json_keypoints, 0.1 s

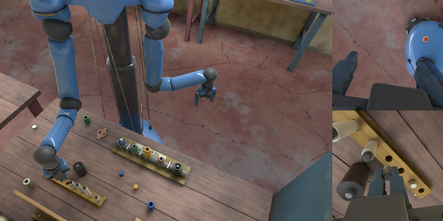R 556 -247 93, 1 0 -100, 47 -88 0, 12. L 105 500 80, 0 0 -100, 26 -97 0, 94. Base. Camera 986 176 1135, -61 7 -79, 7 100 3
{"right": {"points": [555.2, -247.0, 213.5, 548.3, -233.0, 93.4, 563.5, -261.5, 93.6]}, "left": {"points": [104.7, 500.0, 199.8, 119.9, 445.3, 79.7, 90.1, 555.3, 79.9]}, "base": [0.0, 0.0, 0.000]}

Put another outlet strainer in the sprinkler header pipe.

{"right": {"points": [555.6, -247.3, 213.8, 549.4, -234.8, 93.7, 562.7, -259.9, 93.8]}, "left": {"points": [104.9, 499.8, 199.9, 120.1, 445.1, 79.8, 90.3, 555.2, 80.0]}}
